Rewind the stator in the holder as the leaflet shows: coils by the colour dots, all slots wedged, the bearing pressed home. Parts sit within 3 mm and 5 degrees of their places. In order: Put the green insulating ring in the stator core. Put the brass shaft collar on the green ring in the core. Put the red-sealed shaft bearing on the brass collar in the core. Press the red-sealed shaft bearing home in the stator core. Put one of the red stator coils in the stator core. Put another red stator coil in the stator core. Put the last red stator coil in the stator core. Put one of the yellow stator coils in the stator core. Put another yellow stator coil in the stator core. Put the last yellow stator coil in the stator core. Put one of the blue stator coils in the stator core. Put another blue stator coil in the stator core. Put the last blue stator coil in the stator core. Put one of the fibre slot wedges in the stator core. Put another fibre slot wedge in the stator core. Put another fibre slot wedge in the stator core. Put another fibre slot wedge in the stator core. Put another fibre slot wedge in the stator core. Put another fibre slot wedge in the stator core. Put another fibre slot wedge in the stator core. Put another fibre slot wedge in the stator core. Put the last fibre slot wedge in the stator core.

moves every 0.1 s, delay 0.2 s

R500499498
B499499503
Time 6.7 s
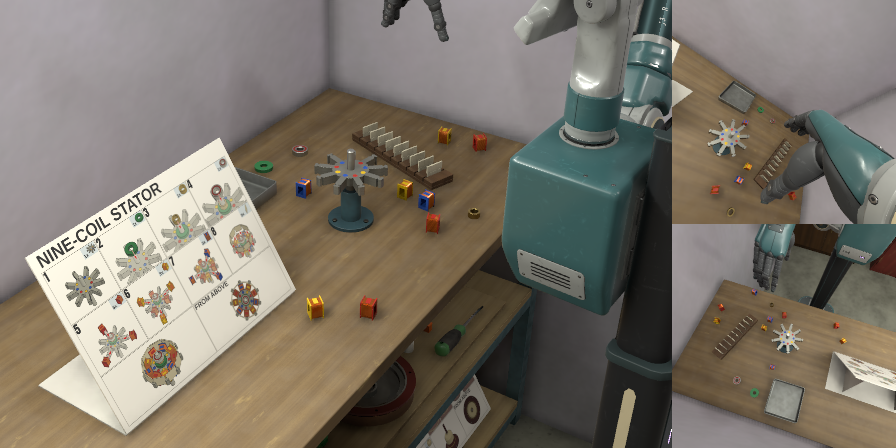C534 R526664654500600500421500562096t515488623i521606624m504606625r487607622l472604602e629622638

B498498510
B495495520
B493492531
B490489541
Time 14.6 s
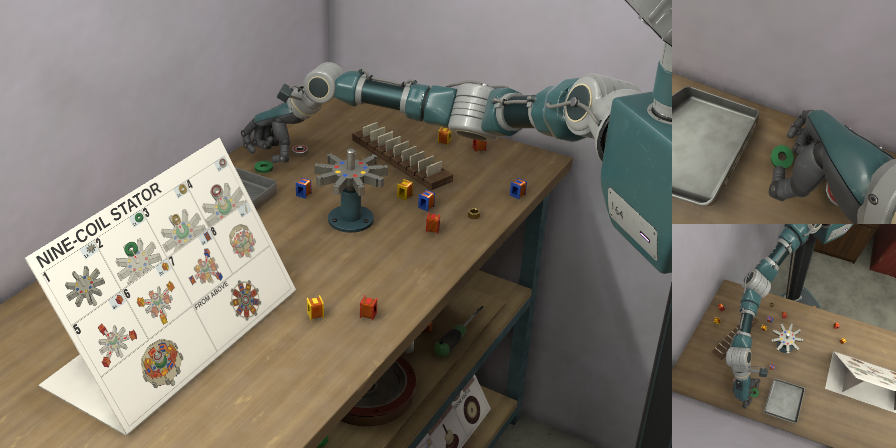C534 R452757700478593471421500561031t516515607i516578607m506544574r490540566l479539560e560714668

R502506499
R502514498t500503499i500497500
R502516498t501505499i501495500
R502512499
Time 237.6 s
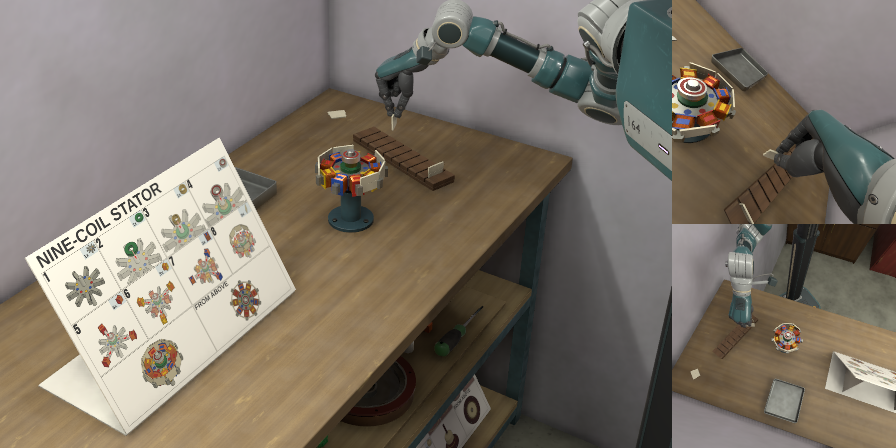C534 R519720686499600501408499538000t515538625i517551625m507544565r490542557l478541552e618700661

R477486465500481501500
R476491464499481501500
R476495464499481501500
R476498464500480501500
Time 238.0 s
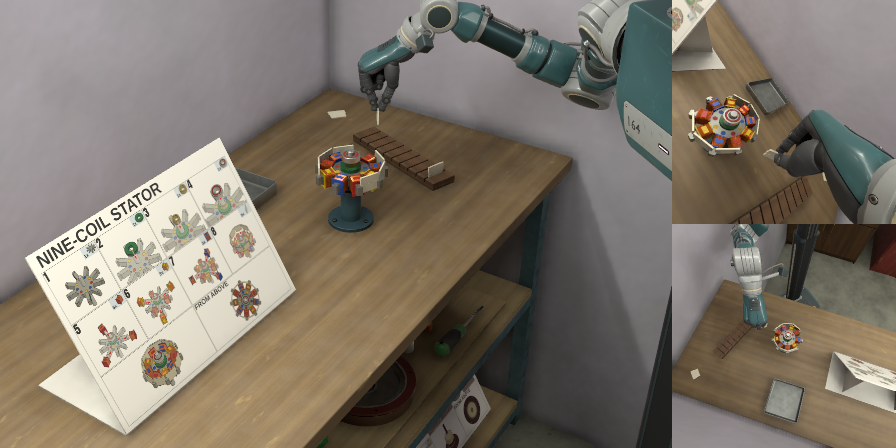C534 R510712673498600501401498511000t515538625i517551625m507544565r490542557l478541552e611696667

R476499463500480501500
R476500463499481501500
R476501463499481501500
R476503464499481501500t503510497i500497499
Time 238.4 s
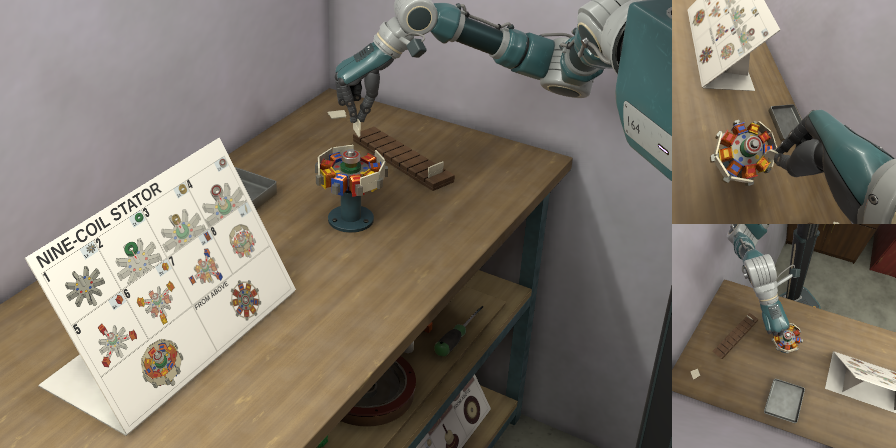C534 R499710658497600500402497482000t515538625i517551625m507544565r490542557l478541552e600692670

R478507466500481501500
R484517475500482501500
R491526485499483501500
R497527494499488501500
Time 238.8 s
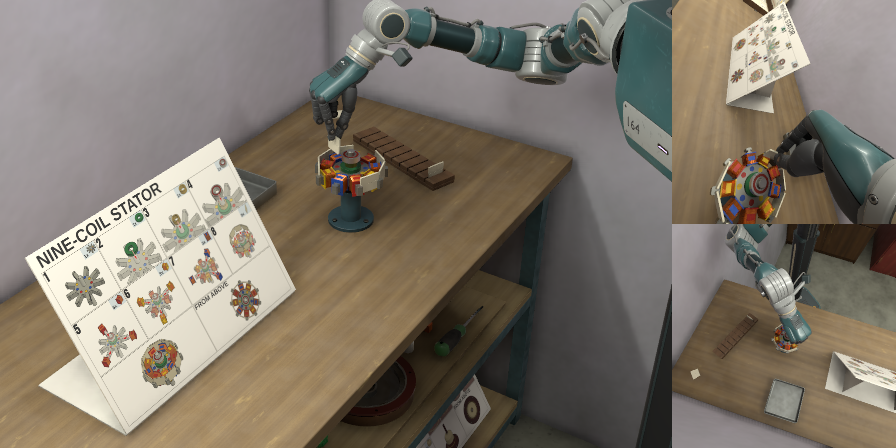C534 R489712643497600498410497456000t515538625i517551625m507544565r490542557l478541552e588687673

R501521498499494501500
R503512499500498500500
R502504500500499500500
R501499500
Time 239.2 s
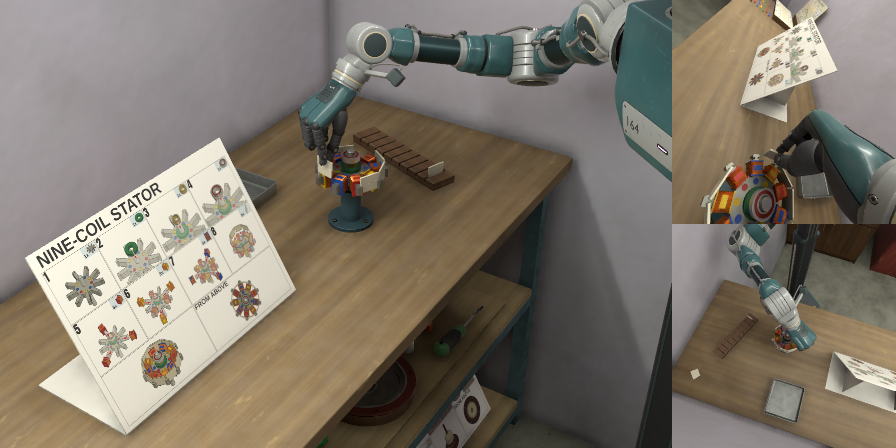C534 R486722639497600497420495441000t515539625i517552626m507544565r490542557l478541552e585689671

hold
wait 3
R502499500
hold
hold
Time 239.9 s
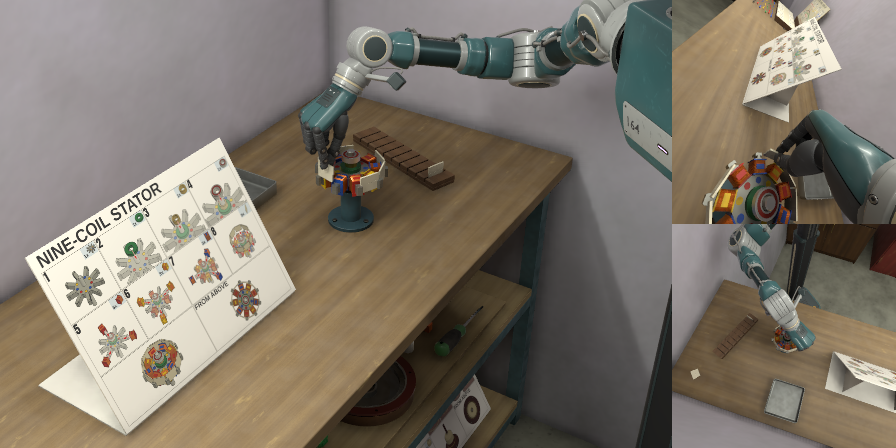C534 R486723639497600497420495440000t515539625i517552626m507544565r490542557l478541552e585689671

R502499499
hold
R502500499
R501501500501501499500
R501501500
R502500500500501499500
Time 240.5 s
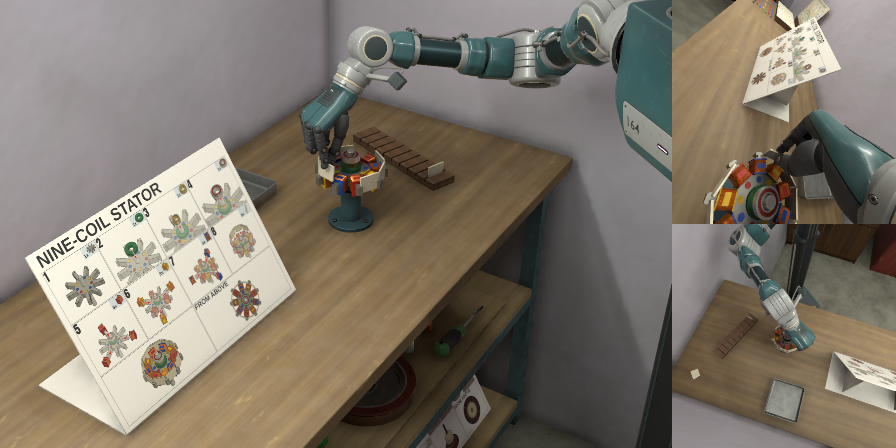C534 R487723640497600497420495440000t515539625i517552626m507544565r490542557l478541552e585689671

R503501500
R502501500
R501502499
R501503499
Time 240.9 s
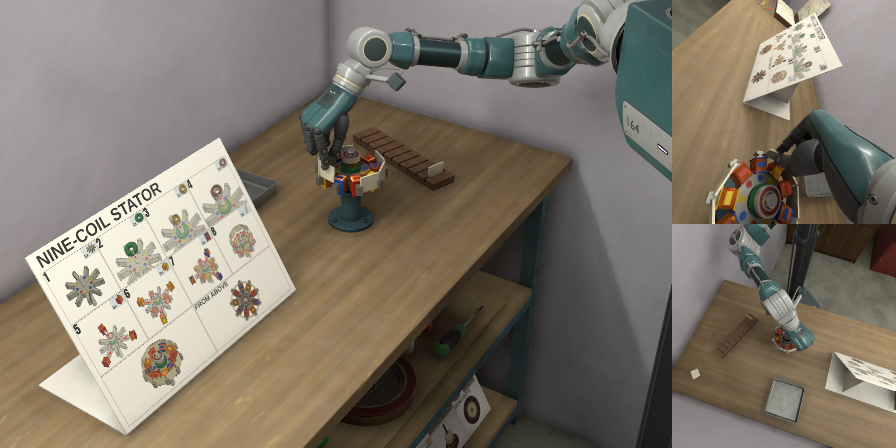C534 R487724640498600497419497441000t515539625i517552626m507544565r490542557l478541552e585689671

R501504499
R502504499
R502504499
R502505499
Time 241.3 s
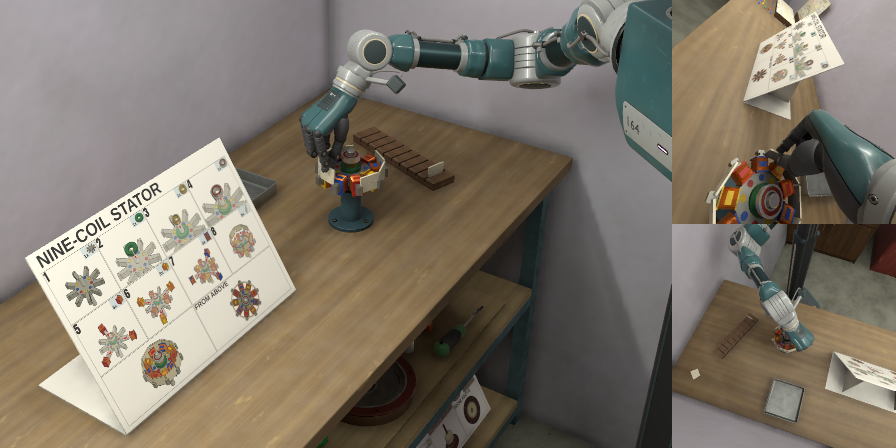C534 R487726640498600497419497441000t515539625i517552626m507544565r490542557l478541552e585689671

R501505499
R501504499
R501502499
R502501499
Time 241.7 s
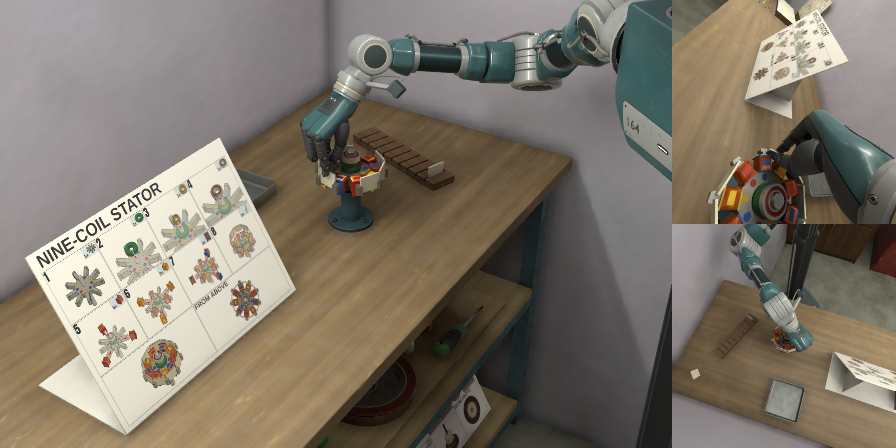C534 R487728640498600497419497441000t515539625i516552626m507544565r490542557l478541552e586690670

R502501500
hold
hold
R501500499
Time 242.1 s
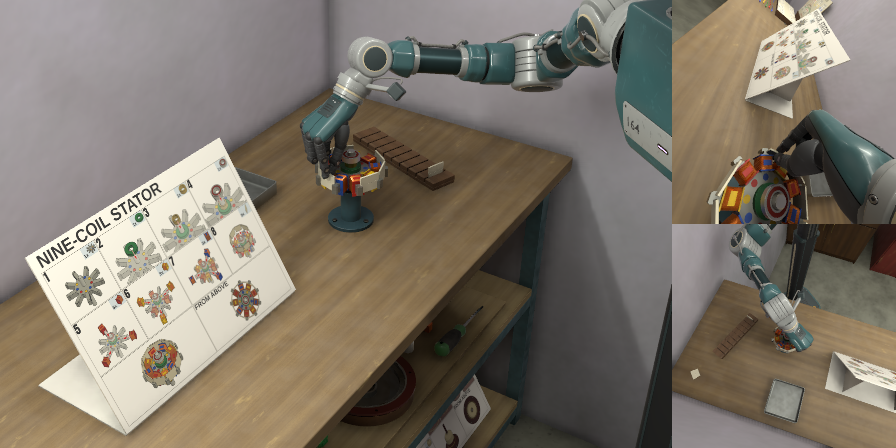C534 R487729640498600497419497441000t515539625i516552626m507544565r490542557l478541552e586691670

hold
Rt501505499i500498500
Rt500501500i500501500
R501499499t500499500
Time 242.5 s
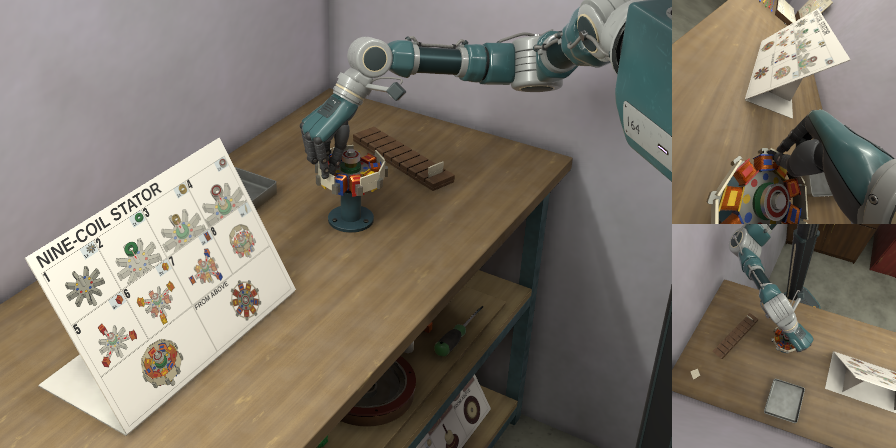C534 R487729640498600497419497441000t515539624i516552626m507544565r490542557l478541552e586691670

Rt500498500i500501500
R501497500t501497500i500501500
R501494500t500496500i499502500
R501491499t500493500i499507500m500500502r500499502l500499502
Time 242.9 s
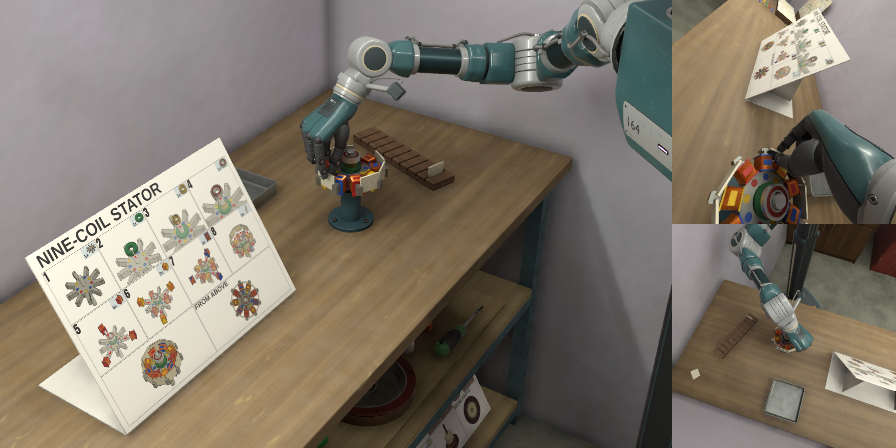C534 R487729640498600497419497441000t515539625i516555626m507544565r490542557l478541552e586691670

R501487499t500496500i499506500r500499504l501498503
R505486498501498501500m500499507l501499505
R512488495501494501500
R522493493502490501500m500500505r500500502l500500503
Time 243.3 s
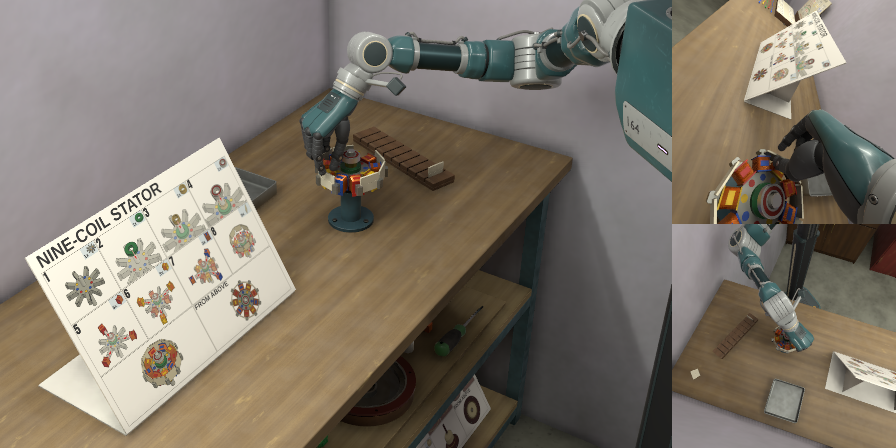C534 R487725640498600497419497441004t515533625i515560626m507544567r490541560l478540554e585689671

R531496493502486502500i500499499r500500502
R536499497503483502500m500500502r500500502l500500502
R537499505503481502500r500500502
R536499513502481502500r500500502
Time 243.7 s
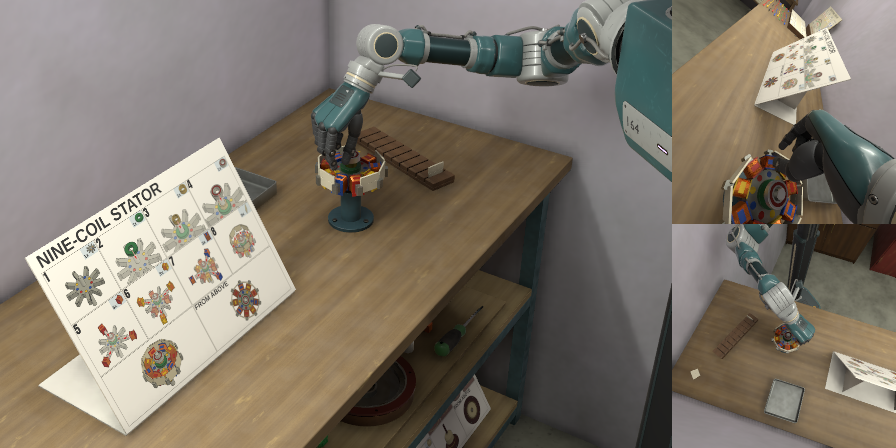C534 R494722638496600499428497431005t515532625i515561626m507543573r490541563l478539558e591689672

R534500519502481502500
R533500522502481503500
R531500524502481503500
R531500524502481503500
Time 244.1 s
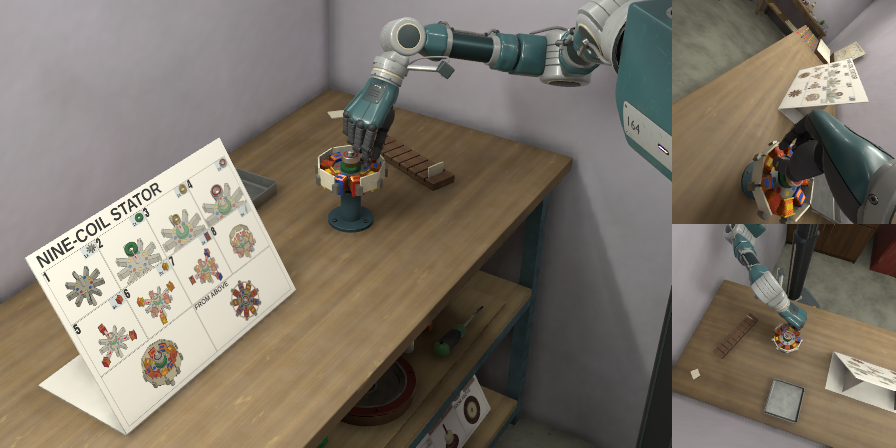C534 R509722643493600502449498414004t515532625i516560625m507543574r490541565l478539560e601689672

R530500524502481503500
R530499524502481503500
R530499525501481503500
R530500525501481503500
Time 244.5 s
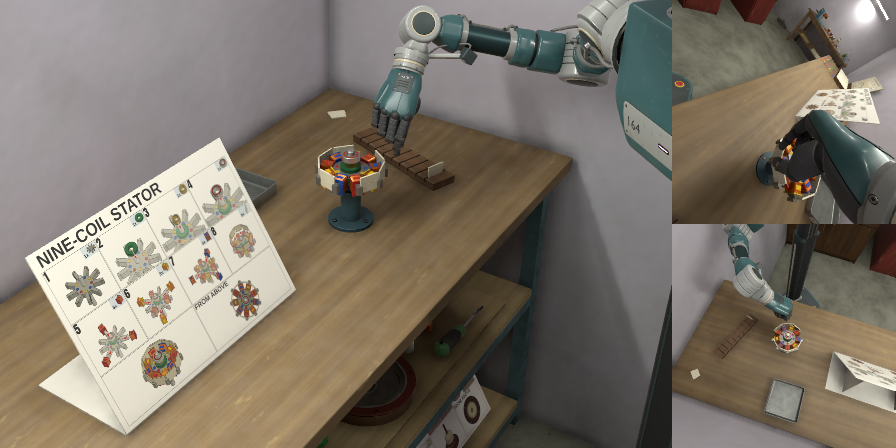C534 R522722653487599502475498403004t515532625i516560625m507543574r490541565l478539560e610689672

R529502525501482503500e512491503
R528504526501482503500
R526507527501481503500
R522513528501481503500
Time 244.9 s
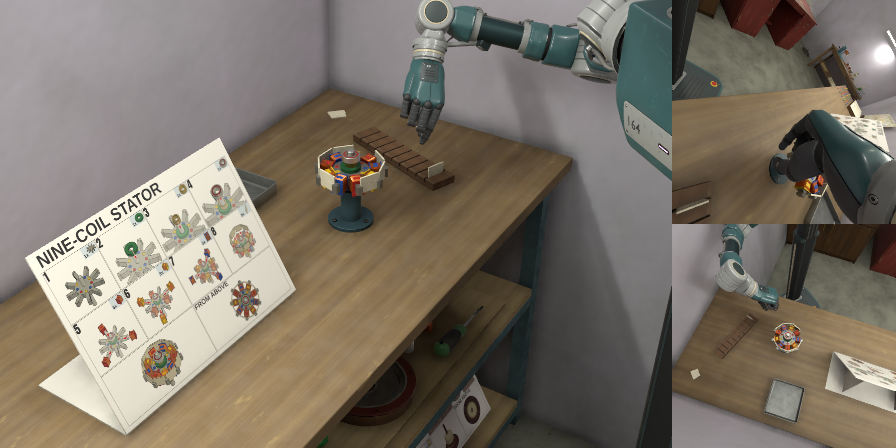C534 R534722663482598499501499400004t515532625i516560625m507543574r490541565l478539560e617687672

R516519528500481503500
R509524527500481503500
R503528525500481503500
R499529522500482503500e478489510
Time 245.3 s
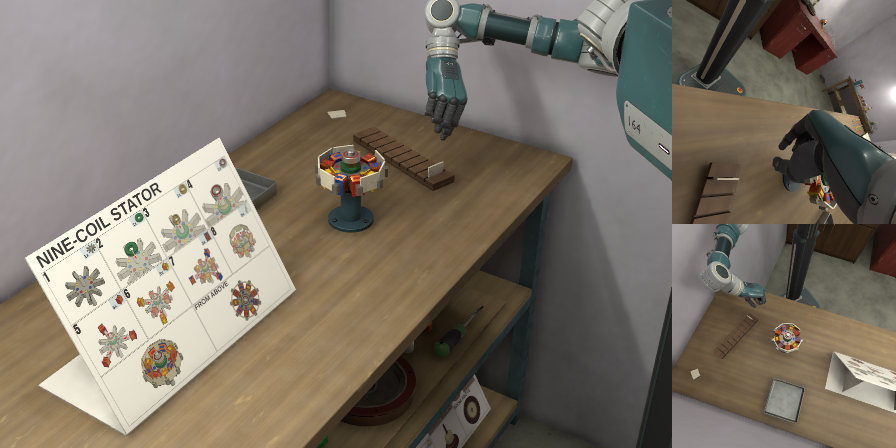C534 R544727675478597493528500404004t515532625i516560625m507543574r490541565l478539560e619684673

R497529519500483503500e476483513
R498527515500486503500e477487510
R499524510500491502500
R499516504500495501500
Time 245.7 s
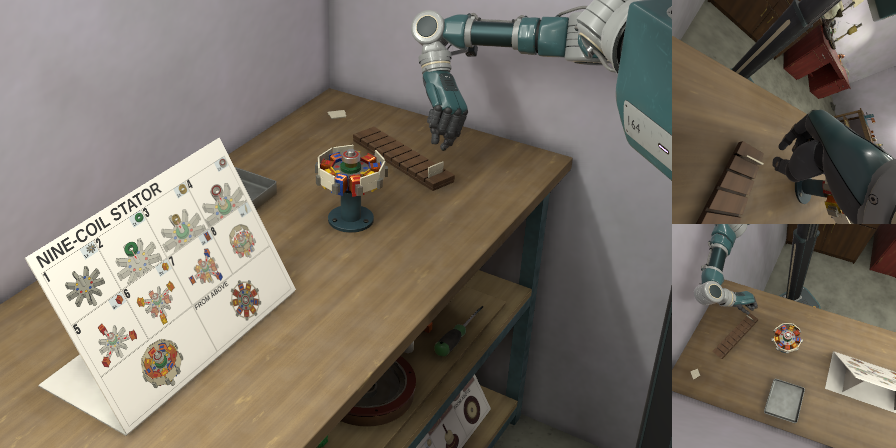C534 R544739684476596486552500415004t515532625i516560625m507543574r490541565l478539560e611680677

R500507500
hold
hold
hold
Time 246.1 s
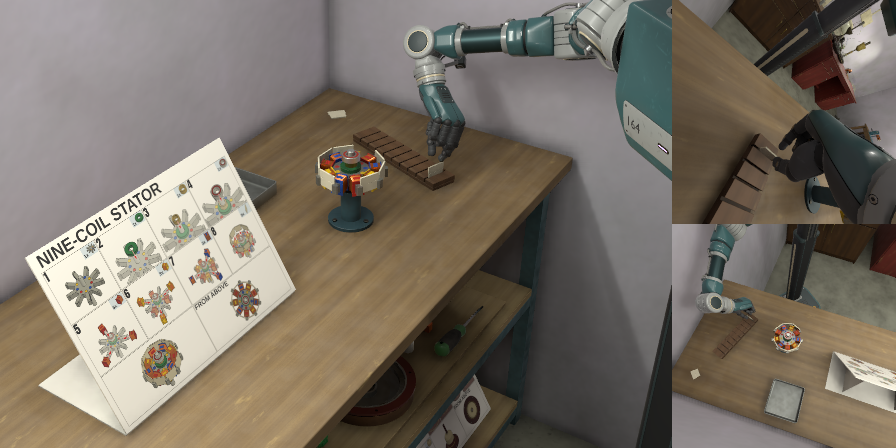C534 R543746687476596483560501420004t515532625i516560625m507543574r490541565l478539560e606679678

hold
R499500499
hold
hold
hold
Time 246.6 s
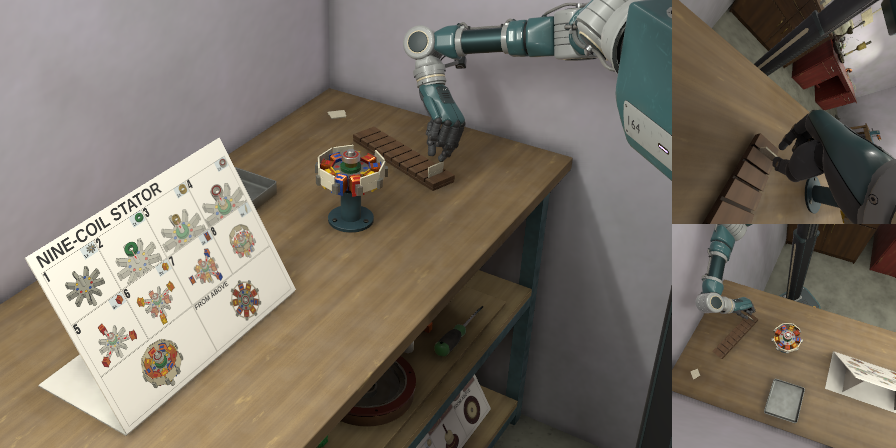C534 R543747687476596483560501420004t515532625i516560625m507543574r490541565l478539560e606679678

R501506498
R501512498t500504500i500498500
R500513499t500506500i500496501
R500510499t500506500
Rt500506500i501494500
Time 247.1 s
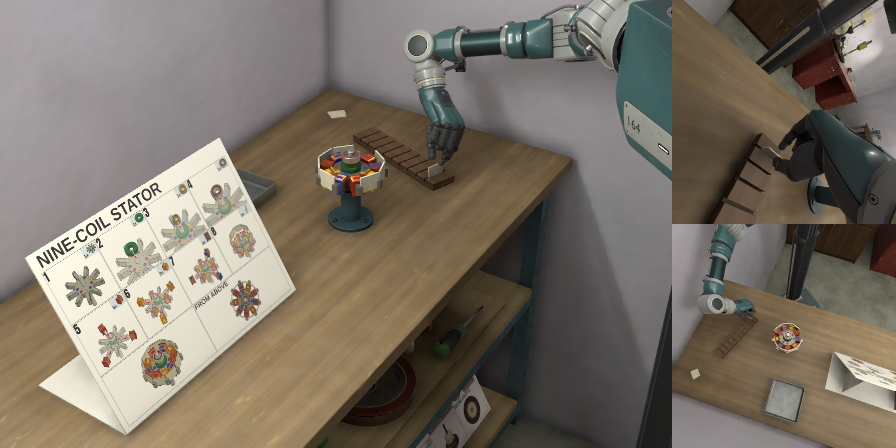C534 R543749687476596483560501420003t515533625i516560625m507543574r490541565l478539560e606680677

Rt500505500i501493499
Rt500503499
R501500499t501507497i502491497m500500498r500500498l501500498
Rt501508497m500500497r500500497
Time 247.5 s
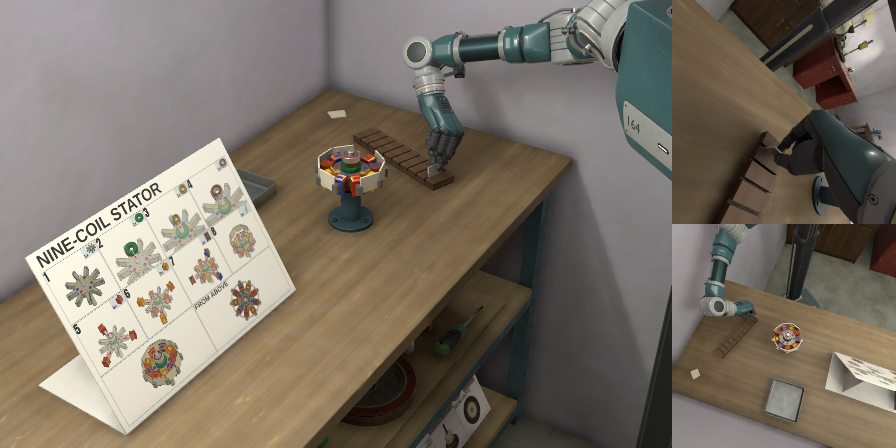C534 R543752687476596483560501420000t515540625i516555626m507543574r490541565l478539560e605681677

R500500499t501510497i502491497m500500497l501500497
Ri501491497m500500497r500500497
Rm500500497r500500497l500500498
R501498499i501490497m500500497l500500498
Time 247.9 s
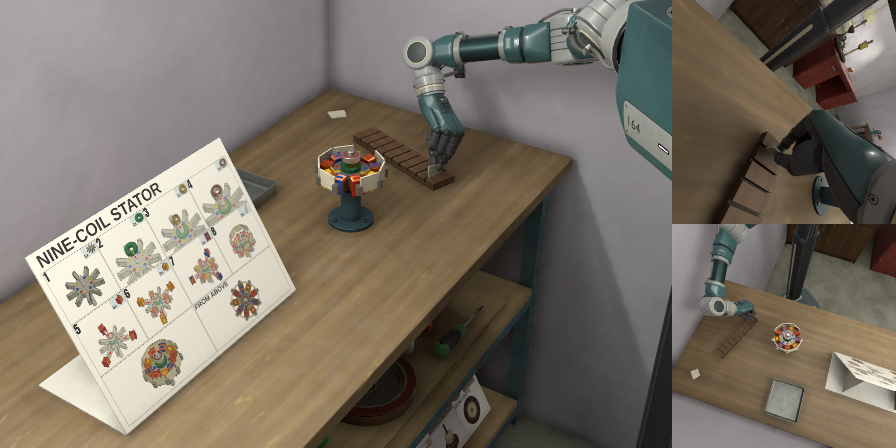C534 R543752687476596483560501420000t515540624i517554626m507543571r490541563l479539557e605681677

R500489498m500500497r500501497l500501498
R498479496500502500500
R493467489500507500500m500500497r500501498l500501498
R488459483499511500500
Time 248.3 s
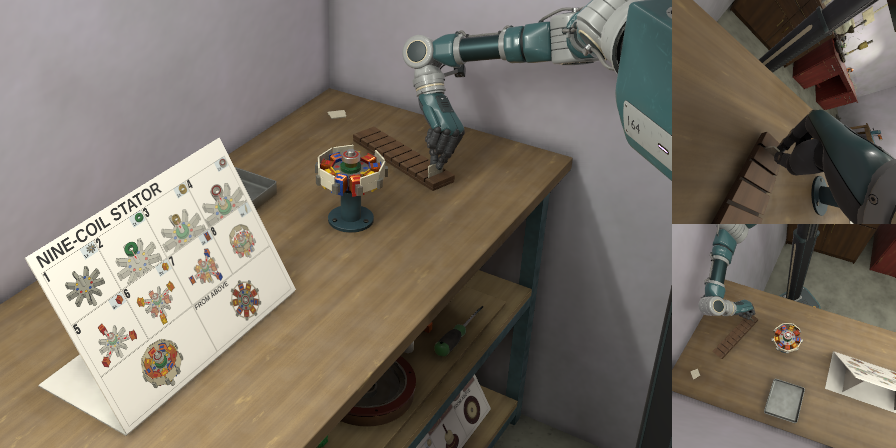C534 R543751687476596483560501420000t515540625i517554626m507543568r490541560l479540555e605681677

R483454478499513500500e505495502
R480454475498514499500t501509497m500501499r500501499e502495502
R478454473498515499500
R477456472498515499500
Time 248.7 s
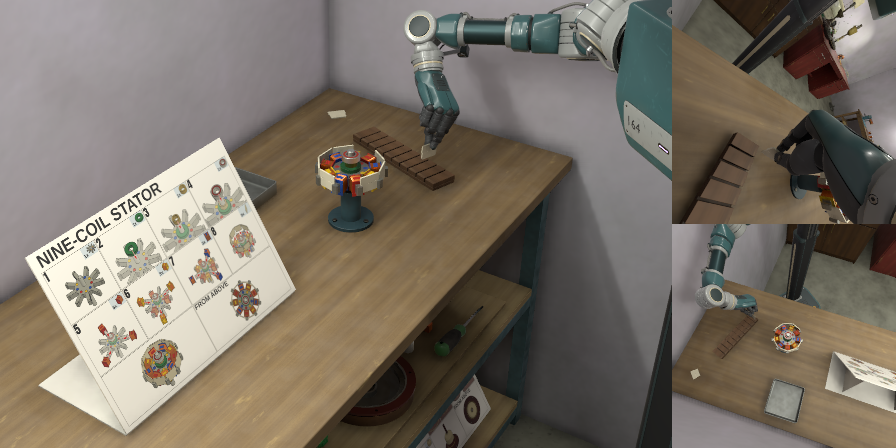C534 R538735682474596486548501412000t515540625i517553626m507543565r490542558l478541553e609679678

R474461468499514500500
R471468464499514500500
R467478460498515500500e485498502
R466487458498515500500e483497502
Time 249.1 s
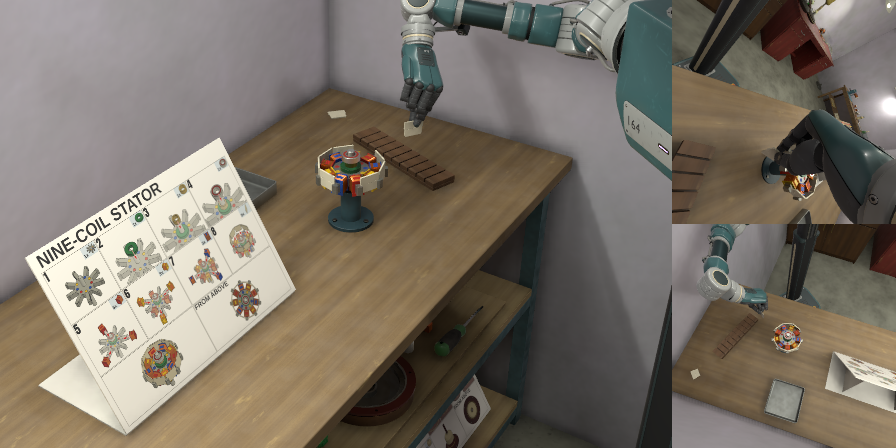C534 R528717670473596490529499404000t515540625i517553626m507544564r490542557l478541553e608678678

R464494457498515500500e481497502
R464498456498515500500e479498501
R464502456498515500500e477494502
R466506458498515501500
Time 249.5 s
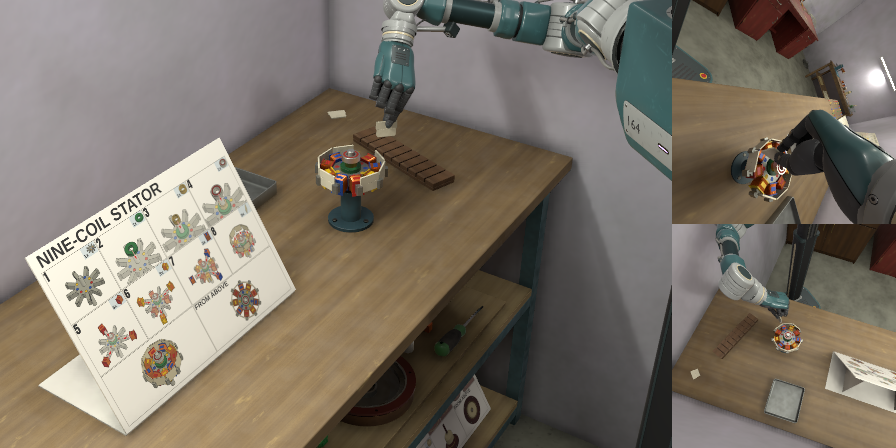C534 R516711656472596494511497401000t515540625i517553626m507544564r490542557l478541553e601677679

R473518466499514501500
R481528477499512501500
R491530489499509501500t503509497
R498525497499505501500
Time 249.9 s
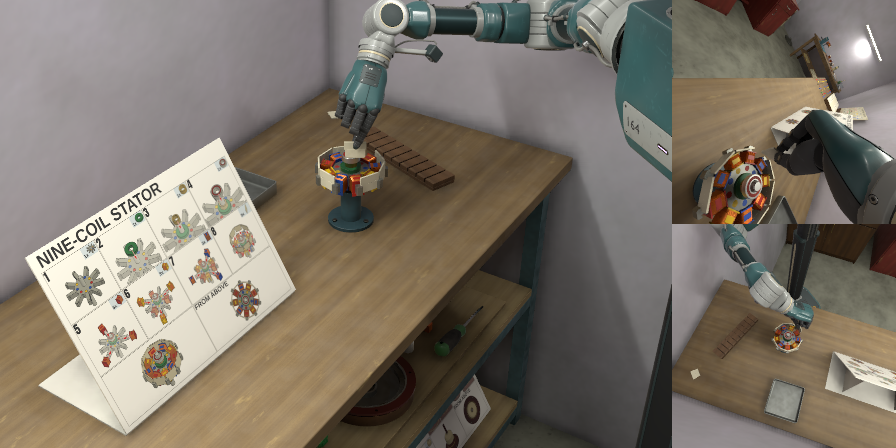C534 R499713638471596499487495401000t515540625i517553626m507544564r490542557l478541553e592675680

R502515500500502501500
hold
hold
hold
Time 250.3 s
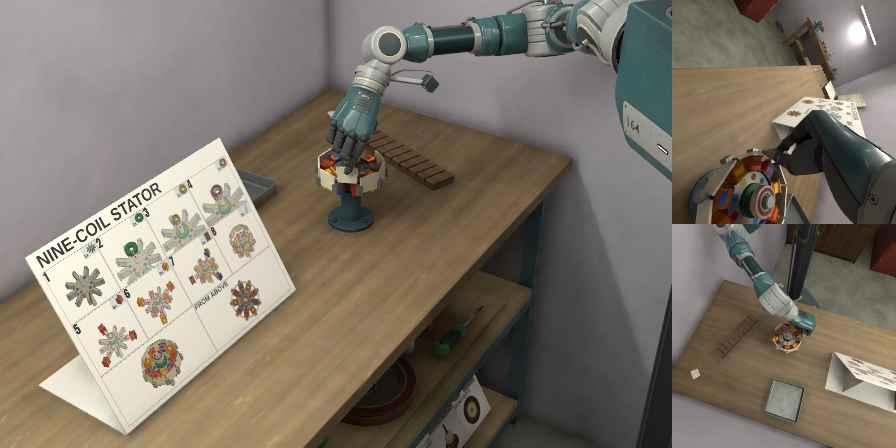C534 R497723635471596500479493402000t516540625i517553626m507544564r490542557l478541553e592677678

R501500500
hold
R501500500499500500500
R501500500498498499500
R501501501497497499500
R501501501
